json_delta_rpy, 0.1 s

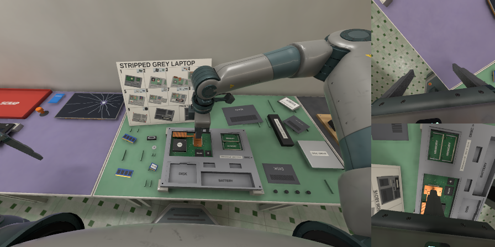R 445 -42 80, 0 0 -100, -100 0 0, 0. L 253 551 125, 0 0 -100, 87 -50 0, 128. Base. Camera 129 4 557, 62 2 -78, 3 -100 0

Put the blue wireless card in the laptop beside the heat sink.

{}
